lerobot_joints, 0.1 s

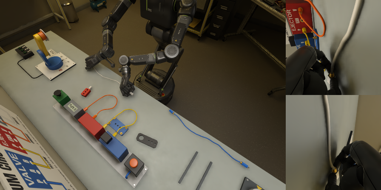R joints 53 15 -67 70 -6 -92 30, 593 -219 3, -1 -77 -64, 100 0 -1, 2, tips 18 35 106, 18 60 107, 6 44 63, -10 41 56, -22 41 51. L joints 59 18 -78 71 3 -93 37, 588 224 3, -2 77 -64, -100 -1 2, 2, tips 18 -36 106, 18 -61 107, 6 -44 64, -10 -41 57, -22 -41 52. Torso joints 328. Base. Camera 962 642 796, -43 -37 -82, -64 77 -1
{"right_j1.pos": 53.4, "right_j2.pos": 15.2, "right_j3.pos": -66.6, "right_j4.pos": 69.7, "right_j5.pos": -6.3, "right_j6.pos": -91.6, "right_j7.pos": 30.1, "right_grip.pos": 2, "right_thumb_x.pos": 18.1, "right_thumb_y.pos": 35.1, "right_thumb_z.pos": 105.9, "right_index_x.pos": 18.2, "right_index_y.pos": 60.1, "right_index_z.pos": 107.3, "right_middle_x.pos": 6.4, "right_middle_y.pos": 44.5, "right_middle_z.pos": 63.2, "right_ring_x.pos": -9.6, "right_ring_y.pos": 41.4, "right_ring_z.pos": 56.4, "right_little_x.pos": -21.6, "right_little_y.pos": 40.8, "right_little_z.pos": 51.4, "left_j1.pos": 59.2, "left_j2.pos": 18.0, "left_j3.pos": -77.7, "left_j4.pos": 70.9, "left_j5.pos": 3.0, "left_j6.pos": -92.8, "left_j7.pos": 37.2, "left_grip.pos": 2, "left_thumb_x.pos": 17.8, "left_thumb_y.pos": -35.9, "left_thumb_z.pos": 105.9, "left_index_x.pos": 18.1, "left_index_y.pos": -60.9, "left_index_z.pos": 107.2, "left_middle_x.pos": 6.3, "left_middle_y.pos": -44.3, "left_middle_z.pos": 63.5, "left_ring_x.pos": -9.7, "left_ring_y.pos": -41.1, "left_ring_z.pos": 57.2, "left_little_x.pos": -21.5, "left_little_y.pos": -41.1, "left_little_z.pos": 51.6, "t1.pos": 328.4, "forward.pos": 0.0, "left.pos": 0.0, "turn_left.pos": 0.0}

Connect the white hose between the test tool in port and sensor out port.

{"right_j1.pos": 54.4, "right_j2.pos": 18.6, "right_j3.pos": -67.7, "right_j4.pos": 76.5, "right_j5.pos": -4.7, "right_j6.pos": -92.3, "right_j7.pos": 28.8, "right_grip.pos": 0, "right_thumb_x.pos": 20.1, "right_thumb_y.pos": 52.1, "right_thumb_z.pos": 95.9, "right_index_x.pos": 22.2, "right_index_y.pos": 43.1, "right_index_z.pos": 97.3, "right_middle_x.pos": 6.4, "right_middle_y.pos": 45.5, "right_middle_z.pos": 62.2, "right_ring_x.pos": -10.5, "right_ring_y.pos": 43.4, "right_ring_z.pos": 55.4, "right_little_x.pos": -21.6, "right_little_y.pos": 41.8, "right_little_z.pos": 50.4, "left_j1.pos": 60.2, "left_j2.pos": 20.7, "left_j3.pos": -77.7, "left_j4.pos": 77.0, "left_j5.pos": 3.0, "left_j6.pos": -93.8, "left_j7.pos": 35.6, "left_grip.pos": 0, "left_thumb_x.pos": 19.8, "left_thumb_y.pos": -51.9, "left_thumb_z.pos": 94.9, "left_index_x.pos": 21.1, "left_index_y.pos": -43.9, "left_index_z.pos": 97.2, "left_middle_x.pos": 6.3, "left_middle_y.pos": -44.4, "left_middle_z.pos": 63.1, "left_ring_x.pos": -10.7, "left_ring_y.pos": -42.1, "left_ring_z.pos": 56.2, "left_little_x.pos": -21.2, "left_little_y.pos": -41.3, "left_little_z.pos": 51.2, "t1.pos": 329.0, "forward.pos": 0.2, "left.pos": 0.1, "turn_left.pos": 0.0}
